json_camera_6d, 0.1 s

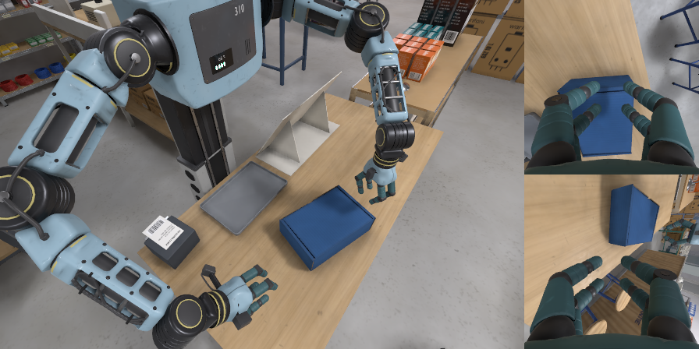R 3 261 574, 62 8 78, 48 -82 -30, 24, tips 19 -20 131, 19 20 131, -19 20 131, -19 -19 131. L 338 57 761, 7 69 72, 46 62 -63, 30, tips 19 23 131, 19 -23 131, -19 -23 131, -19 23 131. Base. Camera 1566, -6 -67 -74
{"right": {"position": [0.003, 0.261, 0.574], "rotation": [-0.617, -0.560, 0.552, 0.483, -0.824, -0.296], "gripper": 0.024, "thumb": [0.019, -0.020, 0.131], "index": [0.019, 0.020, 0.131], "middle": [-0.019, 0.020, 0.131], "ring": [-0.019, -0.019, 0.131]}, "left": {"position": [0.338, 0.057, 0.761], "rotation": [0.885, -0.377, 0.273, 0.460, 0.622, -0.633], "gripper": 0.030, "thumb": [0.019, 0.023, 0.131], "index": [0.019, -0.023, 0.131], "middle": [-0.019, -0.023, 0.131], "ring": [-0.019, 0.023, 0.131]}, "base": [0.000, 0.000, 0.000]}

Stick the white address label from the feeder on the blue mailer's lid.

{"right": {"position": [0.001, 0.263, 0.573], "rotation": [-0.617, -0.560, 0.553, 0.482, -0.824, -0.298], "gripper": 0.024, "thumb": [0.019, -0.020, 0.131], "index": [0.019, 0.020, 0.131], "middle": [-0.019, 0.019, 0.131], "ring": [-0.019, -0.019, 0.131]}, "left": {"position": [0.336, 0.058, 0.760], "rotation": [0.885, -0.379, 0.271, 0.461, 0.623, -0.632], "gripper": 0.030, "thumb": [0.019, 0.023, 0.131], "index": [0.019, -0.023, 0.132], "middle": [-0.019, -0.023, 0.131], "ring": [-0.019, 0.023, 0.131]}, "base": [0.000, 0.000, -0.074]}
